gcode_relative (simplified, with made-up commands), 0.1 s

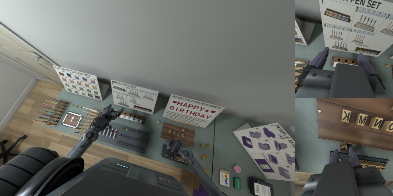R 159 -211 41, 0 0 -100, 36 -93 0, 33. L 312 300 229, 67 0 -74, 0 -100 0, 94. Base. Camera 210 14 1006, 30 8 -95, 26 -97 0

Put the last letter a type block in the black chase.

T1 G91 G1 X-0.4 Y-0.4 Z-4.9
